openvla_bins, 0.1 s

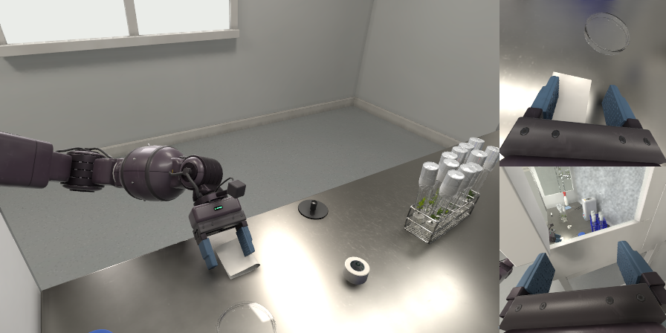R -571 59 108, 98 -3 22, 20 48 -85, 94. L -37 167 606, 36 88 -31, -87 20 -44, 66. Camera 487, 2 -85 -53

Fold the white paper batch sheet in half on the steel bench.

128 128 128 128 128 128 255 129 123 127 129 126 128 179
